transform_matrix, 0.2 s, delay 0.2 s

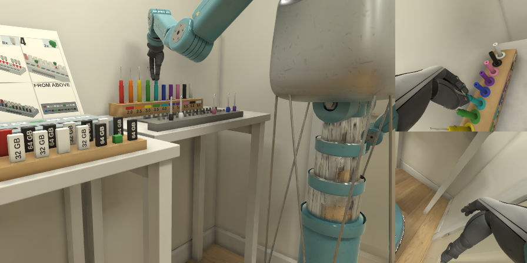R 151 -290 570, 1 0 -100, 100 1 1, 96, tips 15 -12 123, 21 106 124, 4 106 125. L 628 216 938, 3 -1 -100, -96 27 -3, 4, tips 15 -38 124, 24 -56 126, 6 -56 126. Base. Camera -417 802 962, 78 -59 -19, -60 -80 2
right matrix: -0.008 1.000 0.008 0.151 1.000 0.008 -0.001 -0.290 -0.001 0.008 -1.000 0.570; gripper: 0.096; thumb: 0.015 -0.012 0.123; index: 0.021 0.106 0.124; middle: 0.004 0.106 0.125
left matrix: -0.267 -0.963 0.029 0.628 -0.964 0.267 -0.007 0.216 -0.001 -0.030 -1.000 0.938; gripper: 0.004; thumb: 0.015 -0.038 0.124; index: 0.024 -0.056 0.126; middle: 0.006 -0.056 0.126
base: 0.000 0.000 0.000

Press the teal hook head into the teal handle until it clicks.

left matrix: -0.267 -0.963 0.029 0.625 -0.964 0.267 -0.007 0.216 -0.001 -0.030 -1.000 0.920; gripper: 0.000; thumb: 0.016 -0.046 0.122; index: 0.023 -0.051 0.124; middle: 0.007 -0.051 0.124
